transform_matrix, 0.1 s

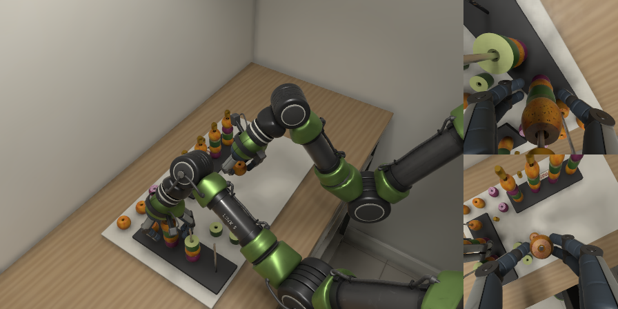R 563 -80 193, 29 -17 -94, -51 -86 0, 29, tips 0 -24 145, 12 22 147, -12 23 146. L 673 96 68, 1 -1 -100, 77 64 1, 51, tips 0 35 145, 12 -33 146, -12 -34 147. Base. Camera 300 519 900, 30 -63 -71, -90 -43 0
right matrix: 0.811 -0.507 0.293 0.563 -0.477 -0.862 -0.172 -0.080 0.339 0.000 -0.941 0.193; gripper: 0.029; thumb: 0.000 -0.024 0.145; index: 0.012 0.022 0.147; middle: -0.012 0.023 0.146
left matrix: -0.644 0.765 0.012 0.673 0.765 0.644 -0.006 0.096 -0.013 0.005 -1.000 0.068; gripper: 0.051; thumb: 0.000 0.035 0.145; index: 0.012 -0.033 0.146; middle: -0.012 -0.034 0.147
base: 0.000 0.000 0.000

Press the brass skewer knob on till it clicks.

right matrix: 0.812 -0.507 0.291 0.566 -0.477 -0.862 -0.171 -0.081 0.338 0.000 -0.941 0.192; gripper: 0.014; thumb: 0.000 -0.016 0.143; index: 0.012 0.014 0.145; middle: -0.012 0.016 0.145
left matrix: -0.644 0.765 -0.003 0.670 0.765 0.644 0.000 0.096 0.002 -0.002 -1.000 0.051; gripper: 0.052; index: 0.012 -0.034 0.146
